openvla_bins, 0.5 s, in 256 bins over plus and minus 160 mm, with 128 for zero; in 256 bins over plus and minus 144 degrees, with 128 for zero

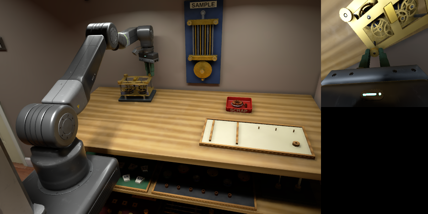R -58 -191 1352, 8 88 47, -76 -25 60, 22. Base. Camera 592, -8 -88 -47

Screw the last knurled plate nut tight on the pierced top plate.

128 129 129 132 174 153 1 128 128 128
